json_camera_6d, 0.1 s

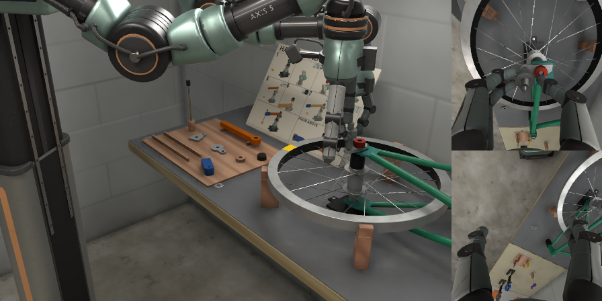R 169 -29 740, 2 90 44, 32 -42 85, 126, tips 0 -75 146, 12 74 147, -12 74 147. L 282 -45 1080, 2 90 44, 85 -25 46, 32, tips 0 25 145, 12 -25 146, -12 -24 146. Base. Camera 1461, -2 -90 -44
{"right": {"position": [0.169, -0.029, 0.740], "rotation": [-0.947, -0.125, 0.295, 0.320, -0.421, 0.849], "gripper": 0.126, "thumb": [0.000, -0.075, 0.146], "index": [0.012, 0.074, 0.147], "middle": [-0.012, 0.074, 0.147]}, "left": {"position": [0.282, -0.045, 1.080], "rotation": [-0.525, -0.367, 0.768, 0.851, -0.249, 0.463], "gripper": 0.032, "thumb": [0.000, 0.025, 0.145], "index": [0.012, -0.025, 0.146], "middle": [-0.012, -0.024, 0.146]}, "base": [0.000, 0.000, 0.000]}

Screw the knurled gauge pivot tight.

{"right": {"position": [0.169, -0.029, 0.740], "rotation": [-0.947, -0.124, 0.295, 0.319, -0.420, 0.849], "gripper": 0.126, "thumb": [0.000, -0.075, 0.146], "index": [0.012, 0.074, 0.147], "middle": [-0.012, 0.074, 0.147]}, "left": {"position": [0.281, -0.045, 1.080], "rotation": [-0.863, -0.209, 0.459, 0.504, -0.391, 0.770], "gripper": 0.033, "thumb": [0.000, 0.026, 0.145], "index": [0.012, -0.025, 0.146], "middle": [-0.012, -0.025, 0.146]}, "base": [0.000, 0.000, 0.000]}
